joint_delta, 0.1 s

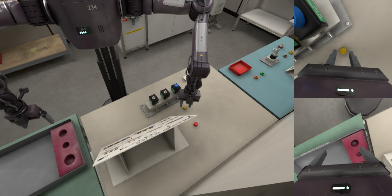R joints 113 61 -129 108 -70 4 134, 440 -322 1003, 0 0 -100, 0 100 0, 110. L joints 88 74 -120 92 -58 -2 91, 410 444 887, 0 0 -100, 30 95 0, 41. Torso joints 835. Base. Camera 834 143 1620, -58 9 -81, 18 98 -2

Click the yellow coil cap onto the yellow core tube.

L473486496482531500497500 B500500500
